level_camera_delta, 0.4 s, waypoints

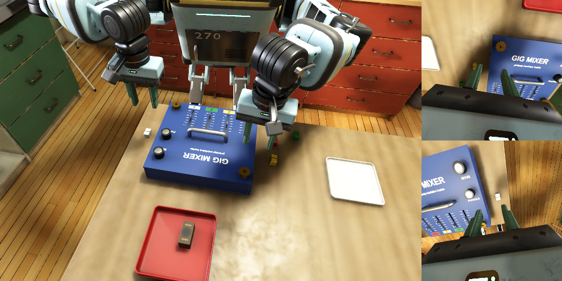R -159 441 507, 0 100 1, -99 0 16, 42. L 117 445 384, 0 100 2, -96 -1 29, 42. Base. Camera 1420, 2 76 65, 100 -2 0

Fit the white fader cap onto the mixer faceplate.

R482626516501503499500 L500500500500500500500 B500500500
